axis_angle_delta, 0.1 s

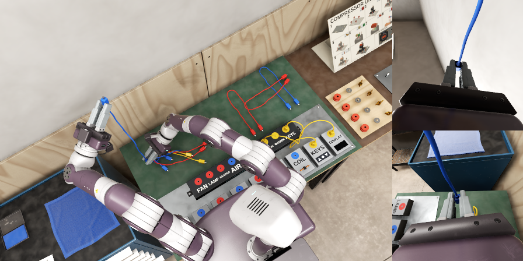R 494 200 172, -12 80 -59, 99 15 0, 15. L 490 201 698, 45 -78 43, 87 50 -1, 15. Base. Camera -95 110 1554, 39 -11 -91, -50 -86 -12

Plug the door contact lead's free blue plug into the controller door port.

right position: -0.1 -0.8 1.5; rotation: -0.02 0.02 1.00 1.0; gripper: 0.0
left position: -0.5 0.0 -1.2; rotation: -0.22 0.96 -0.19 4.0; gripper: 0.0
base: 0.0 0.0 0.0
